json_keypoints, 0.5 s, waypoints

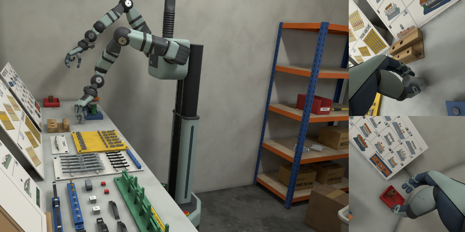R 550 -201 253, 1 0 -100, 100 2 1, 38, tips 13 14 104, 20 65 106, 5 65 105, -8 34 56. L 548 126 35, 0 0 -100, -82 -57 0, 19, tips 13 -20 105, 20 -51 106, 5 -52 105, -8 -34 54. Base. Camera 734 1629 470, -41 -87 -26, -91 40 8
{"right": {"points": [548.2, -201.4, 373.0, 520.7, -201.6, 252.6, 578.9, -200.6, 253.3], "thumb": [12.5, 13.9, 104.5], "index": [19.5, 64.7, 105.5], "middle": [4.9, 64.8, 105.4], "ring": [-8.2, 33.9, 55.5]}, "left": {"points": [548.1, 125.6, 154.8, 531.7, 114.7, 34.8, 564.0, 136.9, 34.7], "thumb": [12.6, -19.7, 104.6], "index": [20.1, -51.1, 105.7], "middle": [5.0, -51.9, 105.2], "ring": [-8.1, -34.2, 53.8]}, "base": [0.0, 0.0, 0.000]}

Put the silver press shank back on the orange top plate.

{"right": {"points": [548.3, -201.3, 373.0, 520.7, -201.6, 252.6, 578.8, -200.6, 253.3], "thumb": [12.9, 13.6, 104.5], "index": [19.6, 64.5, 105.5], "middle": [4.9, 64.9, 105.3], "ring": [-8.2, 33.9, 55.6]}, "left": {"points": [548.1, 126.5, 179.8, 537.8, 118.9, 59.8, 557.9, 132.7, 59.7], "thumb": [13.2, -30.8, 102.2], "index": [19.0, -46.5, 104.1], "middle": [5.0, -47.4, 103.2], "ring": [-8.1, -34.2, 49.9]}, "base": [0.0, -0.1, 0.000]}
